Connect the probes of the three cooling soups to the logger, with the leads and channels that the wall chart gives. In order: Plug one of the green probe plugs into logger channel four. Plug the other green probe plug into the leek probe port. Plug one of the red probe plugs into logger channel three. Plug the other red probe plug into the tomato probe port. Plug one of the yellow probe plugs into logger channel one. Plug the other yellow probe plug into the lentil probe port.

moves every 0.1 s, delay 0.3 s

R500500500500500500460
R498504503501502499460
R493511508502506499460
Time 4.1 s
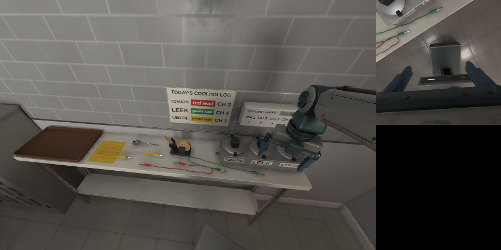C541 R576601319500600501586500448110e550522238

R488520514503511498460
R484528519505515496464
R482532522505517495500
R481533523506518495500
R481532523505518495500
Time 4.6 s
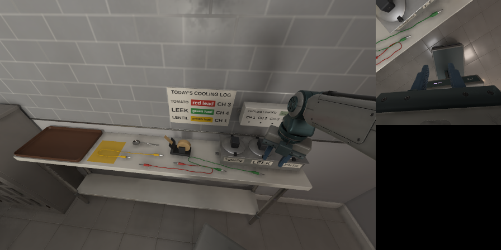C541 R573607323502600503580500440032e550522240

R482532522505518494500
R482532522505518494500
R482533522505518494500
R481533521504518494500
R481532521503518493500
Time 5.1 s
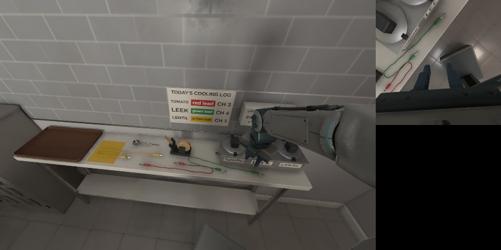C541 R564623334514599509557499418032e550523251

R482532522503518493500
R482532522503518493500
R481534522502518493500
R480534522502518493500
R480532522502517493500
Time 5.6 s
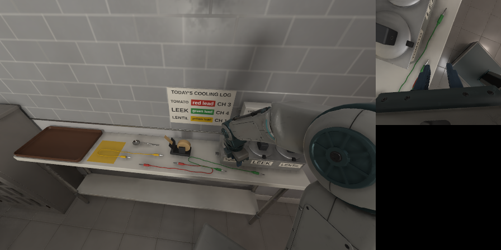C541 R555640345528596508529499404032e547528271

R482528520501515494500
R485522517500511495500
R489517512500508497500
R494510507
R497504502501502500500
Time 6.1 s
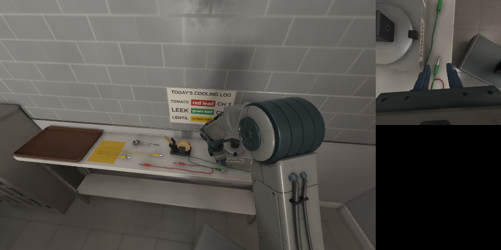C541 R545655356540591500500499400032e536540293

hold
hold
hold
R501506500
R502514499
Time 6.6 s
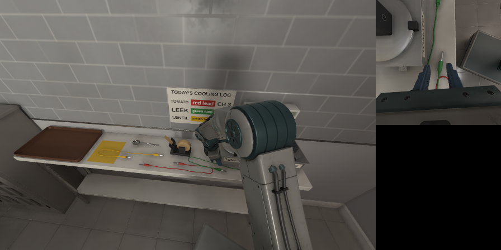C541 R543659359542591498494500400032e532546298

R502523498
R502527498500499500500
R502528498
R502525499
R501520499
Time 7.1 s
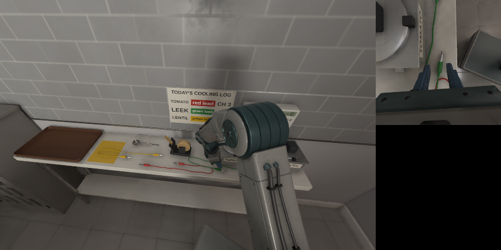C541 R543665359542591498494500400032e531548301

R500515499
R500511499
R500508500
hold
hold
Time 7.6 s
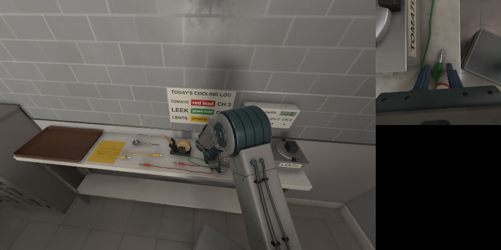C541 R544676358542591498495500400032e528554306

hold
R500500499500500500468
hold
hold
hold
hold
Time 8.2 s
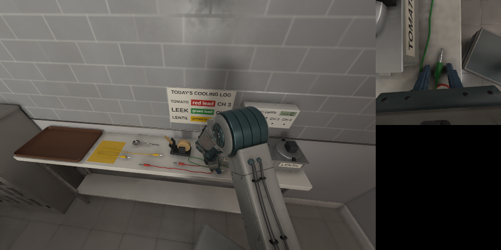C541 R544678358542591498495500400027e528555307

hold
R500487500
R500472501
R501455501
R502446500500499500500
R505441499500497500500
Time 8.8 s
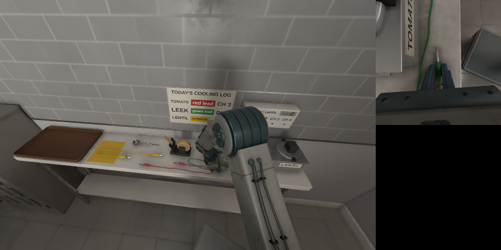C541 R544676358542591498495500400012e528554306

R509440498499495500500
R514442497499492500500
R518443497500490500500
R520444495500488499500
R521443495500488499500
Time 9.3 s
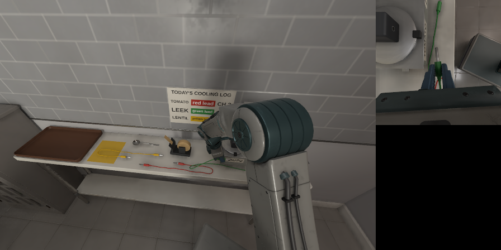C541 R546650358542591500499500400012e534540292

R520444496500488500500
R520444496500488500500
R521444496499488500500
R521444496499488500500
R521444496500488500500
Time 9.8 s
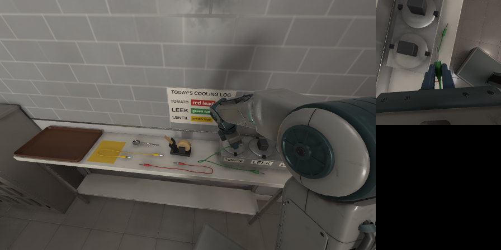C541 R555621355541591508519500402012e542529273

R520444495500488500500
R521444495500488500500
R523445495500487500500
R527447494500486500500
R530449493500486500500
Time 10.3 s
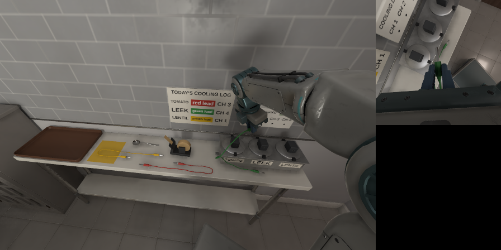C541 R566590352538591517542500409012e548524255

R536454492500485500500
R542461491500484500500
R549470489500483500500
R553479488500483500500
R555492490500483500500
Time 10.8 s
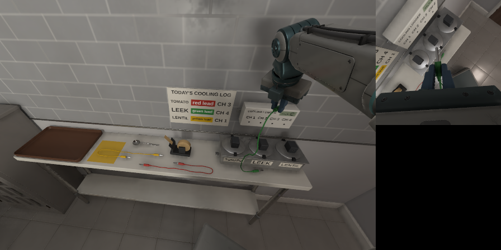C541 R579567349533591525561500420012e550523248

R555505493499483500500
R551521500499483500500
R544534507500483500500
R533545514500485499500
R523550518500487499500
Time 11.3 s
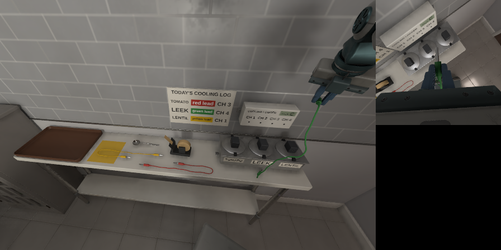C541 R605559344524591533581500442012e553523248

R514553522500489500500
R508555524500490500500
R506555525500491500500
R505555524500491500500
R505554524500491500500
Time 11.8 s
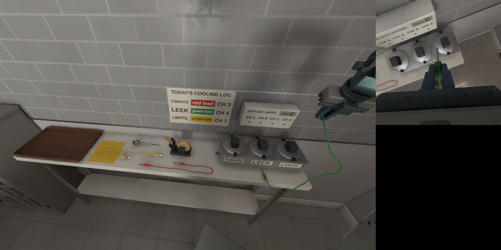C541 R621580351515591538593500464012e559525259

R505553524500491500500
R504548521500493500500
R504541518501494500500
R503530513501495500500
R502520508
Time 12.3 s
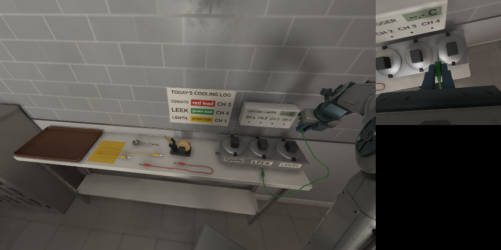C541 R624608364509592539598500479012e566531274

R500510504500498500500
hold
hold
hold
hold
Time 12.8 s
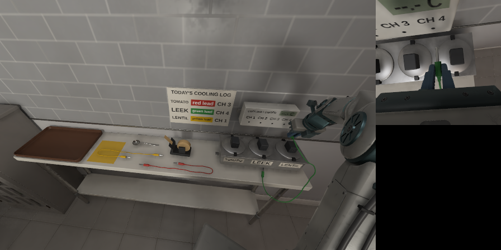C541 R625622370506591540599500486012e572536282

hold
hold
hold
hold
hold
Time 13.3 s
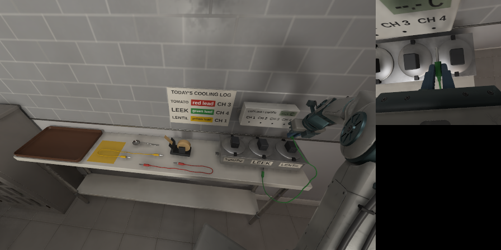C541 R625622370505591540599500487012e572536282

hold
hold
R501499504
R501499508
R501499512500499500500
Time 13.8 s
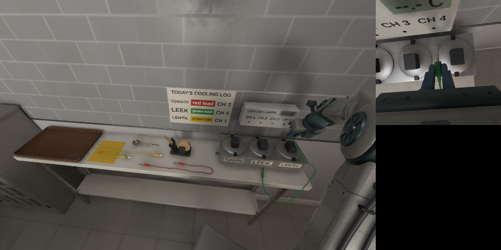C541 R625622370505591540599500487012e572536282

R501500514500498500500
R501499513
R501500510
R501500508
R501499508
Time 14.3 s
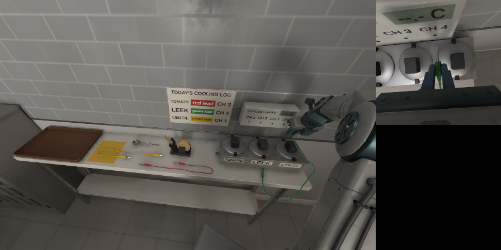C541 R625622374505591540599500488012e573538285

R501500508
R501500508
R501500509
R501500511
R502500512
